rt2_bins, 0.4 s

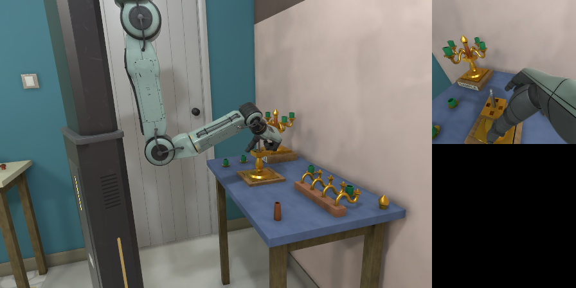R 553 -49 148, 19 56 -80, 94 -35 -2, 75, tips 20 -10 148, 20 115 150, 8 52 89, -13 49 80. Base. Camera -294 -857 470, 58 78 -25, 80 -60 -5

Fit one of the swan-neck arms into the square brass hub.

0 133 72 130 91 142 67 136 128 135 128 128 117 122 128 128 128 128 128 128 128 128 128
